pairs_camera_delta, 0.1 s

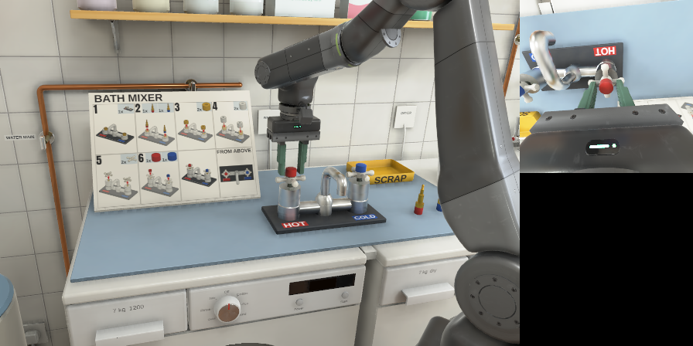R 72 -10 954, -3 93 36, -96 7 -26, 36. Base. Camera 471, 3 -93 -36

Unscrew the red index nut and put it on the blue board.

position x=+0 y=+0 z=+0 rotation rx=-0.8 ry=+24.9 rz=+9.5 | base forward=+0 left=+0 turn_left=+0.0
